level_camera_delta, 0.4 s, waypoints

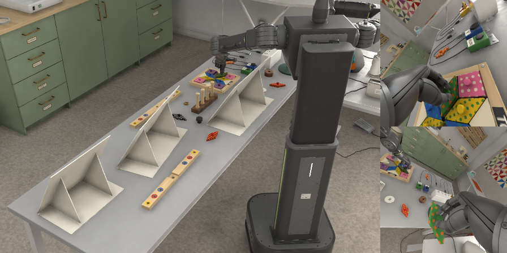R 631 912 2203, 0 100 0, -46 0 89, 9, tips 13 27 105, 20 49 105, 6 48 105, -9 35 51, -18 34 46. L 183 1200 2330, -3 100 3, -4 3 -100, 8, tips 13 -28 105, 20 -47 106, 6 -50 105, -9 -34 51, -18 -34 47. Base. Camera 1249, 0 56 83, 100 1 0

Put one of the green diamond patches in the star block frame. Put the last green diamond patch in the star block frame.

R500500500500500500491t500504499i500498500m500498499r500500500l500500500 L500511500500500500492t501494498i499503499m500503499r500500500l500500500 B500500500
